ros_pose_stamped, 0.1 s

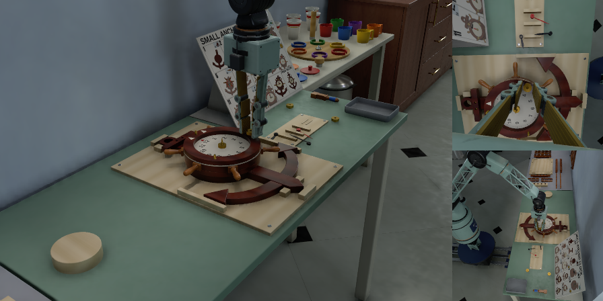R 856 -113 93, 0 0 -100, -99 16 0, 31. Base. Camera 175 898 657, 53 -71 -46, -80 -60 -1
pose: {position: {x: 0.8556, y: -0.1129, z: 0.0931}, orientation: {x: 0.649, y: -0.761, z: 0.001, w: 0.001}}
gripper: {position: 0.0313}
base: {forward: 0.0000, left: 0.0000, turn_left: 0.000}

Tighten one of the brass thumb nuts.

pose: {position: {x: 0.8558, y: -0.1129, z: 0.0930}, orientation: {x: 0.769, y: -0.640, z: 0.001, w: 0.001}}
